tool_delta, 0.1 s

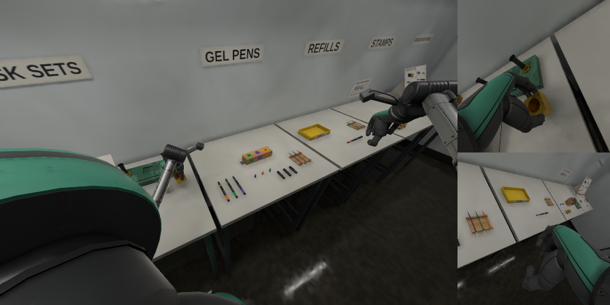R 486 313 446, 0 100 -1, 50 0 87, 26, tips 16 19 107, 16 76 108, 6 43 75, -10 40 66, -22 39 60. L -235 512 478, 0 100 0, 63 0 -78, 38, tips 15 -20 124, 24 -73 125, 6 -73 125, -10 -41 58, -22 -41 52. Base. Head 35 38. Camera 580, -1 63 78, 100 2 0

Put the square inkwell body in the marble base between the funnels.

R500500500500500500501t500500500i500500500m500500500r500500500l500500500 L486475485500500479485t504461486i498521494m499520493r500500499l500500499 E500500
